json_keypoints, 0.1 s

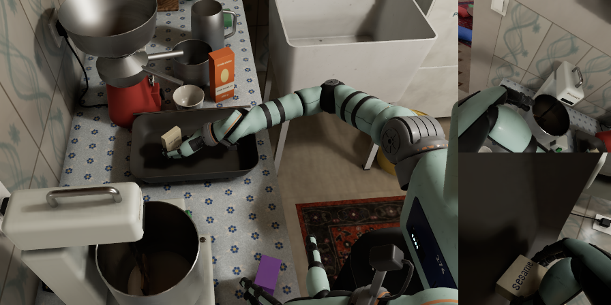R 616 -471 41, 61 -60 -51, 70 72 0, 54, tips 13 7 105, 18 74 107, 4 73 105. L 443 84 463, 20 -89 -40, -85 -37 39, 81, tips 13 10 103, 18 -89 104, 3 -89 105. Camera 525 281 950, -6 -62 -79, -100 9 0
{"right": {"points": [542.7, -399.1, 102.0, 590.5, -497.7, 40.7, 642.3, -444.7, 40.6], "thumb": [13.1, 7.2, 104.7], "index": [17.7, 74.5, 106.9], "middle": [3.7, 73.3, 105.2]}, "left": {"points": [419.0, 191.3, 511.6, 400.5, 65.7, 482.9, 485.6, 102.5, 443.7], "thumb": [12.7, 10.3, 103.3], "index": [17.8, -89.0, 104.3], "middle": [3.4, -89.5, 105.3]}}

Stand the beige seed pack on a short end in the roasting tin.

{"right": {"points": [542.7, -399.1, 102.2, 595.7, -492.4, 40.8, 637.2, -449.9, 40.7], "thumb": [12.6, 17.7, 104.2], "index": [17.7, 72.0, 107.4], "middle": [3.7, 66.7, 104.7]}, "left": {"points": [418.9, 191.3, 511.7, 400.4, 65.8, 482.8, 485.5, 102.6, 443.7]}}
